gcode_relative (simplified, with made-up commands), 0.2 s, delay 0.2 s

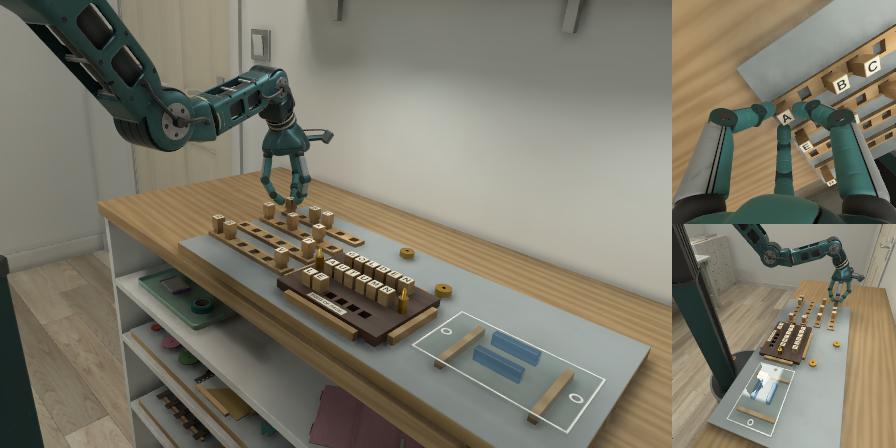R 562 -221 63, -10 -14 -98, -99 12 9, 24, tips 0 -21 153, 17 10 152, -18 10 153. Base. Camera -396 -437 402, 92 11 -37, 14 -99 6

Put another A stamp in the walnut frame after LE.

G91 G1 X0.0 Y0.0 Z0.0 A0.0 B0.0 C0.0 S15.3
M100 (thumb) 0.0 4.7 -0.4
M100 (index) -4.6 -2.0 -0.3
M100 (middle) 5.5 -2.7 -0.1
